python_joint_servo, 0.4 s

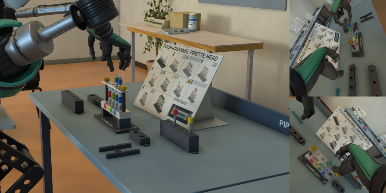R joints 132 36 -108 119 78 -65 73, 468 -21 222, 2 -1 -100, 97 25 2, 30, tips 15 24 125, 24 69 126, 6 70 126, -10 40 66, -22 39 60. L joints 125 69 -107 106 118 -62 -28, 489 220 220, 0 0 -100, -49 87 0, 37, tips 15 -21 124, 24 -73 125, 6 -73 125, -10 -40 66, -21 -39 60. Torso joints 230. Base. Camera -206 -1621 548, 43 87 -24, 90 -44 0
right.servo_j([2.305, 0.632, -1.891, 2.084, 1.361, -1.143, 1.279])
right.gripper.move(0.030)
right.move_thumb(0.015, 0.024, 0.125)
right.move_index(0.024, 0.069, 0.126)
right.move_middle(0.006, 0.070, 0.126)
right.move_ring(-0.010, 0.040, 0.066)
right.move_little(-0.022, 0.039, 0.060)
left.servo_j([2.178, 1.212, -1.862, 1.849, 2.056, -1.089, -0.495])
left.gripper.move(0.037)
left.move_thumb(0.015, -0.021, 0.124)
left.move_index(0.024, -0.073, 0.125)
left.move_middle(0.006, -0.073, 0.125)
left.move_ring(-0.010, -0.040, 0.066)
left.move_little(-0.021, -0.039, 0.060)
torso.move(0.230)
base.move(0.000, 0.000, 0.000)

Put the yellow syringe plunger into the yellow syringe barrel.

right.servo_j([2.324, 0.850, -1.956, 2.100, 1.362, -1.127, 1.125])
right.gripper.move(0.031)
left.servo_j([2.177, 1.213, -1.862, 1.850, 2.056, -1.088, -0.496])
left.move_thumb(0.016, -0.021, 0.125)
left.move_middle(0.006, -0.072, 0.125)
